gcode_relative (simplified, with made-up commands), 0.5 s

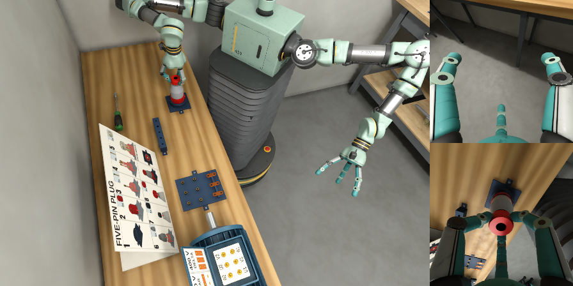R 333 -206 155, 1 -1 -100, -73 68 -1, 36, tips 0 -26 146, 22 13 146, -23 14 146. L 296 575 68, 76 3 -65, 24 -94 24, 142, tips 0 82 147, 71 -41 147, -71 -41 147. Base. Camera 965 411 992, -47 -28 -84, -59 80 6

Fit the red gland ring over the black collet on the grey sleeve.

T1 G91 G1 X-0.1 Y0.1 Z-0.6 A0.0 B-0.3 C-57.1 S21.6
